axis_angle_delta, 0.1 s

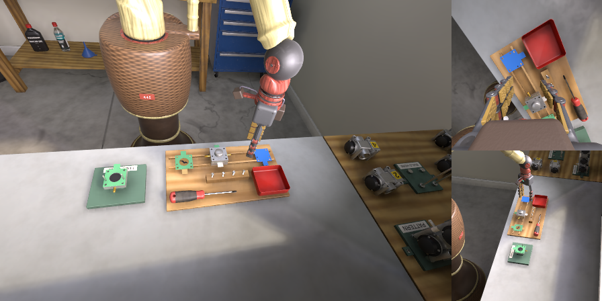R 540 373 112, 0 -1 -100, 93 -38 1, 64. Camera 952 172 601, -61 17 -77, 12 98 13

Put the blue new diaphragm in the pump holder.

position: -1.5 5.7 -0.7; rotation: 0.02 -0.01 1.00 17.0
